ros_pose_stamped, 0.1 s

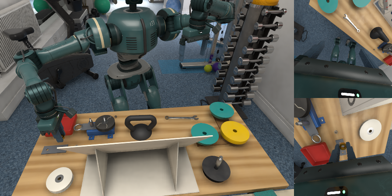R 398 -503 113, 1 1 -100, 92 -40 0, 21. L 403 103 312, 0 0 -100, 0 -100 0, 110. Base. Camera 935 -423 655, -68 38 -63, 49 87 0
right_pose: {position: {x: 0.3982, y: -0.5025, z: 0.1130}, orientation: {x: -0.836, y: -0.549, z: -0.007, w: 0.002}}
right_gripper: {position: 0.0210}
left_pose: {position: {x: 0.4034, y: 0.1031, z: 0.3115}, orientation: {x: 1.000, y: 0.001, z: 0.001, w: 0.000}}
left_gripper: {position: 0.1100}
base: {forward: 0.0000, left: 0.0000, turn_left: 0.000}

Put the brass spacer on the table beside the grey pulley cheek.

right_pose: {position: {x: 0.4223, y: -0.5077, z: 0.0792}, orientation: {x: -0.836, y: -0.549, z: -0.005, w: -0.002}}
right_gripper: {position: 0.0004}
left_pose: {position: {x: 0.4039, y: 0.1033, z: 0.3113}, orientation: {x: 1.000, y: 0.001, z: 0.000, w: 0.000}}
base: {forward: -0.0001, left: 0.0001, turn_left: 0.000}
